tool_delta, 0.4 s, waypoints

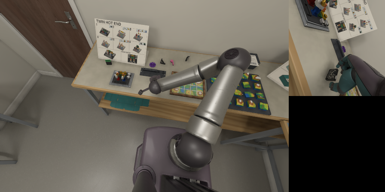R 89 752 482, 35 93 13, -28 -3 96, 33, tips 15 14 124, 15 80 125, 7 43 74, -10 40 66, -21 39 60. Base. Camera 792, 0 88 47, 100 0 0

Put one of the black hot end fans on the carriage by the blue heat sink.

R500500501500500500491t500507500i500495500m500500500r500500500l500500500 B500500500
